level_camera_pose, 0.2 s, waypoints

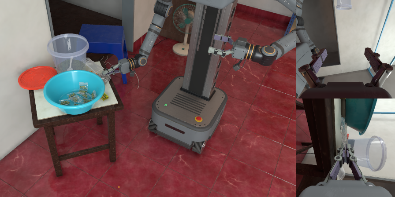R -187 1007 1352, -86 12 -49, -10 -99 -6, 2. L 302 625 1089, -93 0 36, -36 0 -93, 106. Camera 1538, 4 66 75, 100 -6 0
R453752588414512451490401494002 L575656522407500536464500407106

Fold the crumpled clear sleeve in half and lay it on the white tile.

R453750588414512451490401494028
